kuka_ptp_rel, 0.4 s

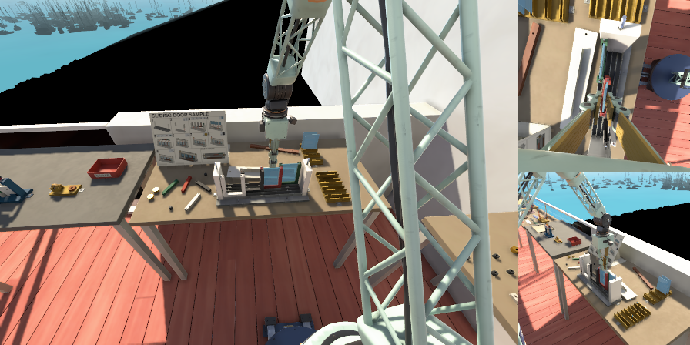R joints -8 35 110 -1 35 99, 744 97 194, 1 -1 -100, -100 0 -1, 13. Torso joints 149. Base. Camera 62 205 783, 72 -5 -69, -7 -100 0

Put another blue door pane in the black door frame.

PTP_REL {A1 4.24, A2 1.45, A3 -7.98, A4 0.12, A5 6.53, A6 -4.38}
GRIP(12.4)
